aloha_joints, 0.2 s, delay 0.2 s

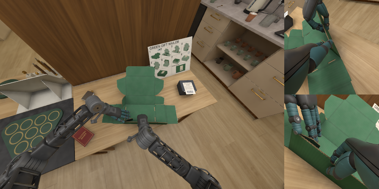R joints 3 12 -51 120 -19 -84 46, 388 11 830, 7 2 -100, 99 9 7, 0, tips 16 40 124, 22 52 125, 3 51 125, -13 49 121. L joints 24 46 -39 113 65 -82 -41, 419 192 842, -1 26 -97, -8 96 26, 29, tips 56 -104 74, 27 -144 96, 4 -150 106, -18 -145 97. Torso joints 356. Base. Head 0 60. Camera 227 0 1504, 50 0 -87, 0 -100 0
[0.418, 0.807, -0.682, 1.976, 1.139, -1.430, -0.722, 0.30, 0.056, -0.104, 0.074, 0.027, -0.144, 0.096, 0.004, -0.150, 0.106, -0.018, -0.145, 0.097, 0.060, 0.211, -0.896, 2.102, -0.336, -1.469, 0.805, 0.00, 0.016, 0.040, 0.124, 0.022, 0.052, 0.125, 0.003, 0.051, 0.125, -0.013, 0.049, 0.121, 0.356, 0.000, 0.000, 0.000, 0.000, 1.047]

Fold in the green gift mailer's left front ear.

[0.390, 0.935, -0.587, 2.008, 1.263, -1.437, -0.789, 0.30, 0.056, -0.104, 0.074, 0.028, -0.144, 0.097, 0.004, -0.153, 0.102, -0.017, -0.145, 0.097, 0.052, 0.218, -0.896, 2.087, -0.339, -1.458, 0.813, 0.00, 0.019, 0.071, 0.108, 0.019, 0.035, 0.117, 0.004, 0.042, 0.120, -0.011, 0.045, 0.120, 0.355, 0.000, 0.000, 0.000, -0.002, 1.047]
